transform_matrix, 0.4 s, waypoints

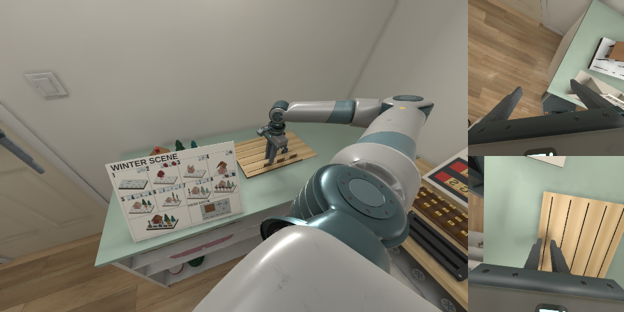R 359 -590 68, 0 0 -100, 91 -42 0, 22. L 684 160 308, 0 1 -100, 9 -100 -1, 128. Base. Head -47 44. Camera 110 -62 631, 49 -53 -70, -73 -68 0
right matrix: 0.415 0.910 0.000 0.359 0.910 -0.415 0.000 -0.590 0.000 0.000 -1.000 0.068; gripper: 0.022
left matrix: 0.996 0.088 -0.005 0.684 0.088 -0.996 0.005 0.160 -0.004 -0.006 -1.000 0.308; gripper: 0.128
base: 0.000 0.000 0.000
head: -0.822 0.769

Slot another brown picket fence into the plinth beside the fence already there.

right matrix: 0.423 0.906 0.001 0.358 0.906 -0.423 0.000 -0.590 0.000 0.001 -1.000 0.037
head: -0.819 0.769
